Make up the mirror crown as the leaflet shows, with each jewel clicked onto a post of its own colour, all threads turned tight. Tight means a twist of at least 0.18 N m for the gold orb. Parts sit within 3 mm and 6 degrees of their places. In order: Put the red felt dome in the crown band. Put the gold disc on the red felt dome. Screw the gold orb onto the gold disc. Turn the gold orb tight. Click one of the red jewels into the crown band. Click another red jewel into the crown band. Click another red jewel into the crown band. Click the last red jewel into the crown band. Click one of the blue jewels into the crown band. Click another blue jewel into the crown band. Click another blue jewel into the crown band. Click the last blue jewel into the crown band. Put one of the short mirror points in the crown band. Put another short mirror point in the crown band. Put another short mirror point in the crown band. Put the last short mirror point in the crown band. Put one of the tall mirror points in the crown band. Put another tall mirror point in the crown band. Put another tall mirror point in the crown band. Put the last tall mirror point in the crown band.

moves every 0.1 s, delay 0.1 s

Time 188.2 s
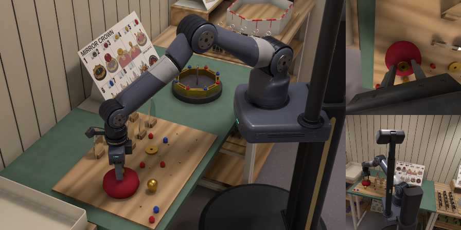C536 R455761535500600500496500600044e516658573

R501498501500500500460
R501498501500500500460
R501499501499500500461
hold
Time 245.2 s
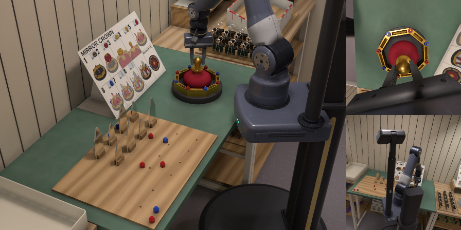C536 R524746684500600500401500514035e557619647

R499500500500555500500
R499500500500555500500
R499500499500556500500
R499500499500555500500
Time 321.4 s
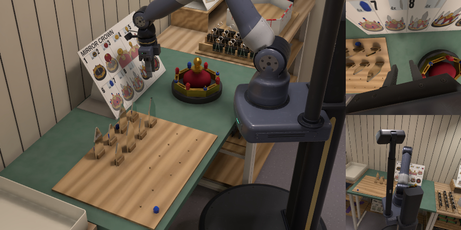C536 R473741652508600495526503597034e531629634

R467497457500513498500
R467498457500513497500
R467500457499513497500
R468504458499513498500
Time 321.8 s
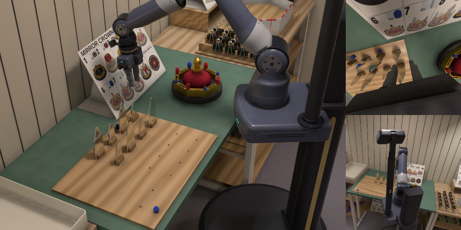C536 R460741635511599494542501591034e524633628

R470512460500512498500
R473521464500511498500
R480534474500507499500
R488542484
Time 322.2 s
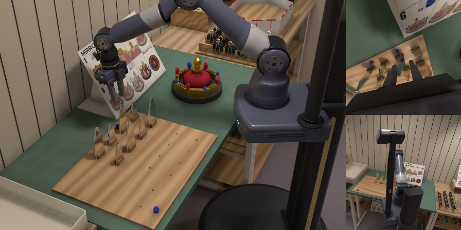C536 R447748618513599492557499582034e513644620

R495541493
R499533499
R501524501
R501514501
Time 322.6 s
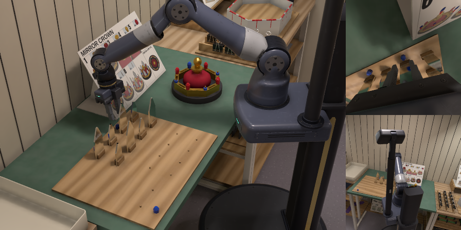C536 R444765615513599491558499581034e505655618

R501506501
hold
hold
R501499500
hold
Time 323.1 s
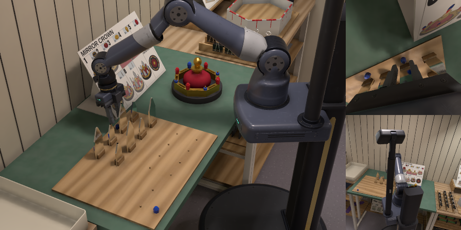C536 R444767616513599491558500581034e504657619

hold
hold
R501499501
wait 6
R501504501500499500500
R501509501500498500500
R501514501
R501517500
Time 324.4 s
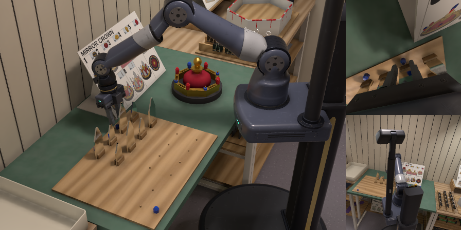C536 R444769616513599492557500582034e503658619

R501514500
R501509500
hold
hold
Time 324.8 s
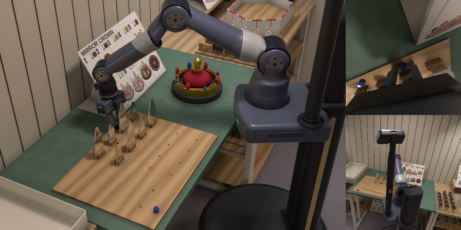C536 R445775616513599492557499582034e501662619

R501499500500500500466
hold
hold
hold
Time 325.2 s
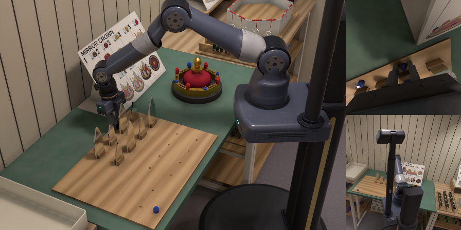C536 R445776616513599492557499582022e501662619

hold
hold
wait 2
R500494501
R500487501
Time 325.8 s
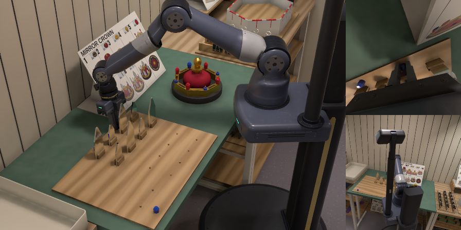C536 R445776616513599492557499582017e501662619

R501477501
R502467500
R501456501
R502452502
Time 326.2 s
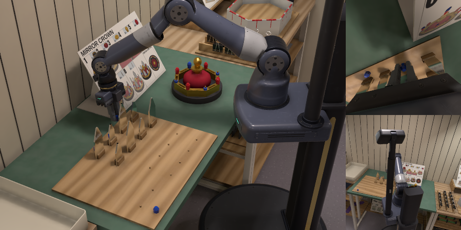C536 R445761616513599492557500582017e506654619

R508453508500501500500
R515457515500503500500
R522471523500509500500
R527483529501515500500
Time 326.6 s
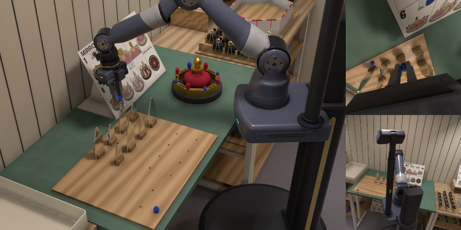C536 R450744622512599491562500579017e515641622

R530493533501518500500
R530499533501517501500
R531501533501517501500
R531501532500518500500
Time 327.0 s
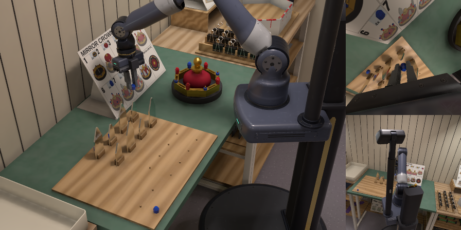C536 R463742636508599489581500559017e525632629

R531502533500518500500
R532502534500518500500
R532502534500518500500
R532502534500518500500
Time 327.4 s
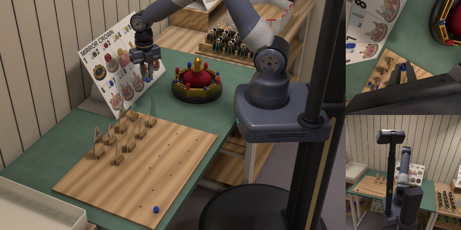C536 R477743651504599487594501535017e533628636

R532502534500518500500
R531501534500517500500
R532503534500517499500
R532505534499517499500
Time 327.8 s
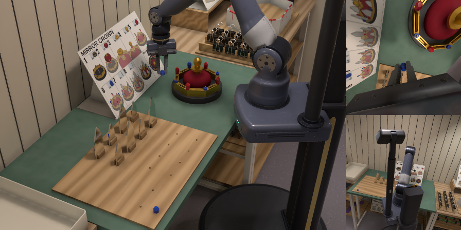C536 R491745666501599486600501508017e540625644

R529510531499514500500
R524515526500510500500
R515517516
R507516508
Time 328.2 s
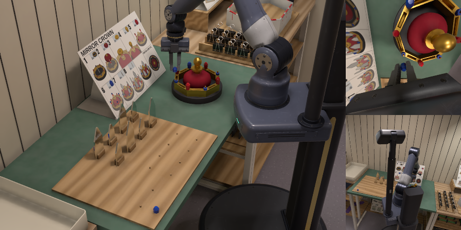C536 R501750677498599484600501492017e543627652

R503514502
R501510500
R501505500500501500500
hold
